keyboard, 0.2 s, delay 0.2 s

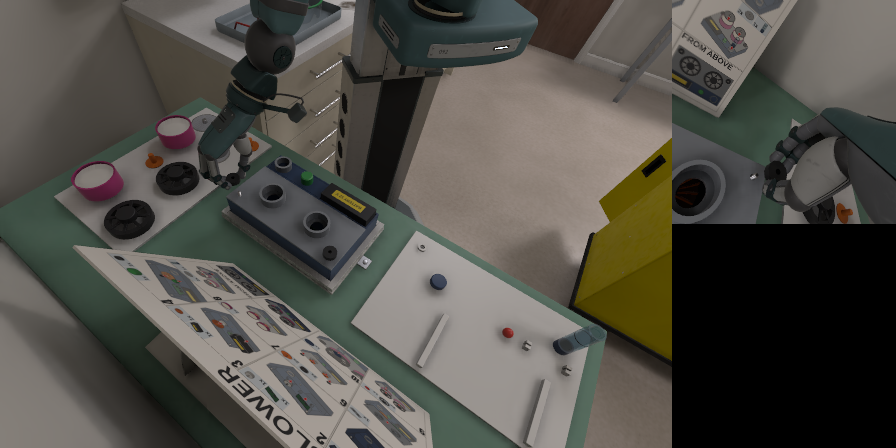R -167 456 423, -1 100 0, -79 -1 -61, 17, tips 15 29 124, 24 62 126, 7 61 125. Base. Camera 563, 5 81 58, 100 -6 0

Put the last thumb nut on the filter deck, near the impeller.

> d1 f3 x15
